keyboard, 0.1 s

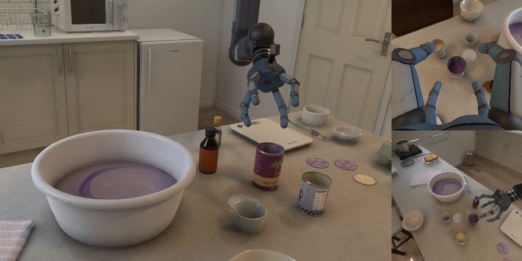R 200 317 910, 4 59 -81, -73 57 37, 113, tips 0 -65 147, 64 0 147, 0 64 147, -64 0 147. Base. Camera 1405, 2 38 92, 100 -6 0

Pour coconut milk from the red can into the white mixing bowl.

B 1 -22 2.7
